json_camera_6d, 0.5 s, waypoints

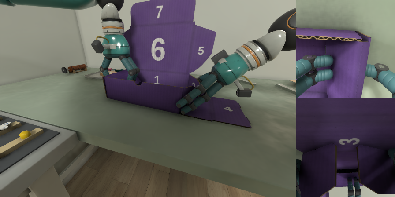R 111 -12 333, -69 50 52, -36 40 -85, 126, tips 0 -80 143, 12 76 145, -12 86 140. L -97 -49 384, 0 91 42, -91 -17 37, 36, tips 0 27 129, 12 -25 130, -12 -26 130. Base. Head 13 25. Camera 953, 0 -91 -42
{"right": {"position": [0.111, -0.012, 0.333], "rotation": [0.627, 0.773, 0.097, -0.356, 0.395, -0.847], "gripper": 0.126, "thumb": [0.000, -0.080, 0.143], "index": [0.012, 0.076, 0.145], "middle": [-0.012, 0.086, 0.140]}, "left": {"position": [-0.097, -0.049, 0.384], "rotation": [-0.409, 0.385, -0.827, -0.912, -0.171, 0.372], "gripper": 0.036, "thumb": [0.000, 0.027, 0.129], "index": [0.012, -0.025, 0.130], "middle": [-0.012, -0.026, 0.130]}, "base": [0.000, 0.000, 0.000], "head": [0.228, 0.437]}

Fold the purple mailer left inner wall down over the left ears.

{"right": {"position": [0.111, -0.012, 0.334], "rotation": [0.627, 0.773, 0.096, -0.358, 0.394, -0.846], "gripper": 0.126, "thumb": [0.000, -0.077, 0.144], "index": [0.012, 0.075, 0.146], "middle": [-0.012, 0.082, 0.142]}, "left": {"position": [-0.099, -0.048, 0.386], "rotation": [-0.409, 0.385, -0.827, -0.912, -0.172, 0.371], "gripper": 0.013, "thumb": [0.000, 0.021, 0.128], "index": [0.012, -0.017, 0.127], "middle": [-0.012, -0.018, 0.128]}, "base": [0.000, 0.000, 0.000], "head": [0.228, 0.436]}
